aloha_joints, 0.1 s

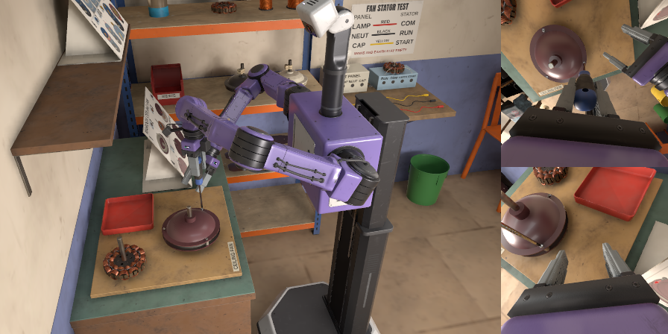R joints 93 82 64 133 41 37 23, 466 -204 88, 57 42 -71, 59 -81 0, 66. L joints 116 0 75 79 89 99 11, 446 -96 225, -2 0 -100, -55 -84 1, 33. Torso joints 734. Base. Camera 510 1072 988, -17 -82 -55, -98 21 -1
[2.020, -0.004, 1.315, 1.386, 1.557, 1.723, 0.185, 0.36, 1.620, 1.432, 1.122, 2.329, 0.722, 0.650, 0.398, 0.71, 0.734, 0.000, 0.000, 0.000]

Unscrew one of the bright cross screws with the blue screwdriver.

[2.023, -0.004, 1.314, 1.387, 1.554, 1.725, -0.453, 0.00, 1.620, 1.432, 1.122, 2.329, 0.721, 0.650, 0.399, 0.71, 0.734, 0.000, 0.000, 0.000]
